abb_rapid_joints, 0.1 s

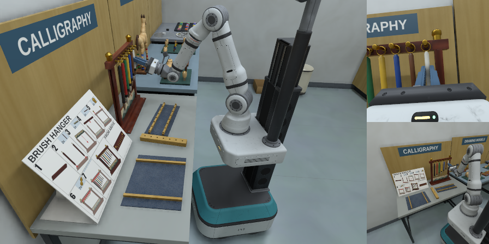R joints 37 19 132 -22 -83 11, 567 -273 274, 91 -22 34, -23 -97 0, 10. Torso joints 328. Base. Camera 507 957 687, -14 -82 -56, -99 16 2
MoveAbsJ [36.6,18.9,132.2,-22.0,-83.3,11.0], vmax, fine, tool0;
g_MoveTo 9.9;
Set_torso [328.1];
Set_base [0.0,0.0,0.0];

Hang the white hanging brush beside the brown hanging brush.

g_MoveTo 29.9;
Set_base [0.1,0.0,0.0];
